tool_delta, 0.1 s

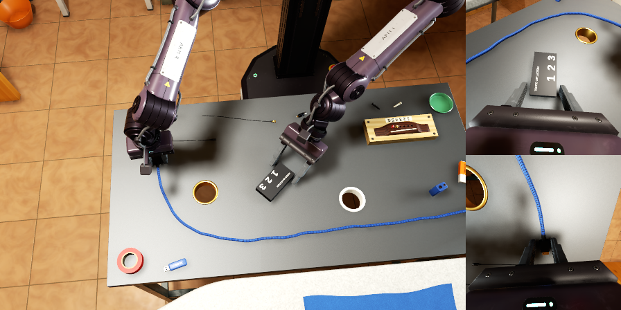R -223 1014 440, 0 100 0, -99 0 -16, 31. L 123 1010 405, -45 74 -50, -74 0 67, 66. Camera 1027, -1 91 41, 100 2 0

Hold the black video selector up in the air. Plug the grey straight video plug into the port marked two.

R497501501500500498500 L500500500
